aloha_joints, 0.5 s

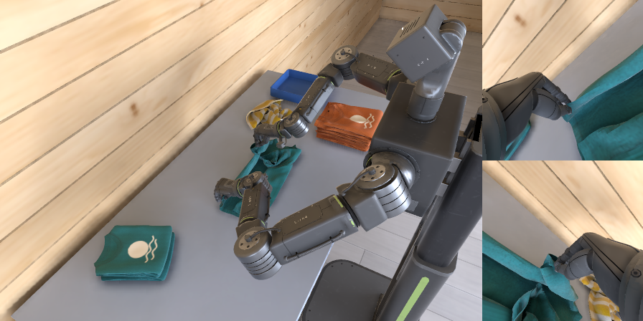R joints 87 36 -118 111 14 -67 107, 560 -111 102, 32 0 -95, 95 0 32, 0, tips 12 34 103, 18 38 104, 3 41 107, -11 38 102, -23 39 92. L joints 56 44 -87 107 3 -63 87, 561 142 56, 32 0 -95, -95 0 -32, 0, tips 12 -29 105, 19 -41 105, 1 -42 105, -11 -39 102, -23 -40 92. Torso joints 744. Base. Camera 55 787 981, 40 -61 -68, -86 -51 -5
[0.981, 0.761, -1.523, 1.863, 0.047, -1.106, 1.514, 0.00, 0.012, -0.029, 0.105, 0.019, -0.041, 0.105, 0.001, -0.042, 0.105, -0.011, -0.039, 0.102, -0.023, -0.040, 0.092, 1.515, 0.632, -2.057, 1.942, 0.238, -1.173, 1.872, 0.00, 0.012, 0.034, 0.103, 0.018, 0.038, 0.104, 0.003, 0.041, 0.107, -0.011, 0.038, 0.102, -0.023, 0.039, 0.092, 0.744, 0.000, 0.000, 0.000]

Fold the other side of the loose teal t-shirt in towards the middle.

[0.954, 0.769, -1.528, 1.889, -0.019, -1.121, 1.547, 0.00, 0.017, -0.064, 0.087, 0.015, -0.022, 0.095, 0.004, -0.033, 0.100, -0.011, -0.038, 0.102, -0.023, -0.040, 0.092, 1.495, 0.642, -2.073, 1.995, 0.177, -1.226, 1.912, 0.00, 0.017, 0.063, 0.088, 0.016, 0.023, 0.096, 0.004, 0.029, 0.100, -0.010, 0.039, 0.102, -0.023, 0.039, 0.092, 0.743, 0.000, 0.000, 0.000]
